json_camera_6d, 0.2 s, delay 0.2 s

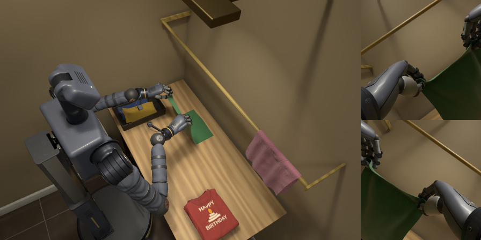R 31 3 1460, 52 -2 86, 51 -80 -32, 0, tips 15 44 123, 21 55 125, 5 53 124, -13 50 121, -28 52 110. L -62 -138 1555, 71 26 66, -66 56 49, 0, tips 15 -44 122, 21 -55 125, 4 -55 124, -13 -50 121, -28 -53 109. Base. Camera 2248, 4 -59 -81
{"right": {"position": [0.031, 0.003, 1.460], "rotation": [-0.692, -0.599, 0.403, 0.506, -0.801, -0.321], "gripper": 0.000, "thumb": [0.015, 0.044, 0.123], "index": [0.021, 0.055, 0.125], "middle": [0.005, 0.053, 0.124], "ring": [-0.013, 0.050, 0.121], "little": [-0.028, 0.052, 0.110]}, "left": {"position": [-0.062, -0.138, 1.555], "rotation": [0.243, 0.785, -0.570, -0.664, 0.563, 0.493], "gripper": 0.000, "thumb": [0.015, -0.044, 0.122], "index": [0.021, -0.055, 0.125], "middle": [0.004, -0.055, 0.124], "ring": [-0.013, -0.050, 0.121], "little": [-0.028, -0.053, 0.109]}, "base": [0.000, 0.000, 0.000]}

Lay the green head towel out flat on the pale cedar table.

{"right": {"position": [-0.060, 0.090, 1.500], "rotation": [-0.693, -0.598, 0.404, 0.577, -0.795, -0.188], "gripper": 0.000, "thumb": [0.017, 0.056, 0.118], "index": [0.021, 0.047, 0.122], "middle": [0.005, 0.051, 0.123], "ring": [-0.013, 0.050, 0.121], "little": [-0.028, 0.052, 0.110]}, "left": {"position": [-0.153, -0.049, 1.594], "rotation": [0.240, 0.785, -0.571, -0.765, 0.515, 0.386], "gripper": 0.000, "thumb": [0.017, -0.053, 0.118], "index": [0.020, -0.047, 0.122], "middle": [0.004, -0.054, 0.123], "ring": [-0.013, -0.050, 0.121], "little": [-0.028, -0.053, 0.109]}, "base": [0.000, 0.000, 0.000]}
